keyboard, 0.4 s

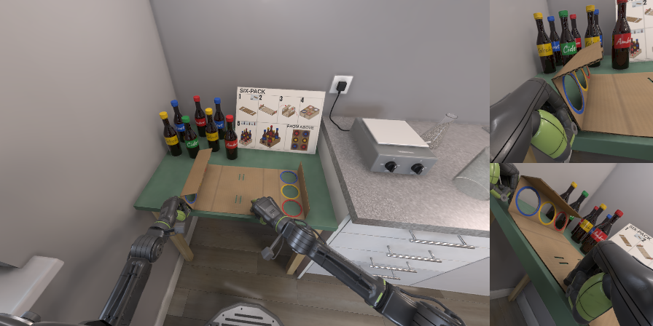R 31 616 360, -34 82 46, -49 -57 66, 0, tips 21 44 80, 17 50 125, 6 43 75, -10 40 66, -22 39 60. L -214 613 381, 40 74 54, 35 42 -84, 0, tips 21 -44 80, 18 -45 124, 6 -43 75, -10 -40 66, -22 -39 60. Base. Head 6 45. Camera 627, 0 70 71, 100 0 0

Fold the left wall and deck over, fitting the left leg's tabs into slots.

L> d2 r1 s1 index -1 -2 1
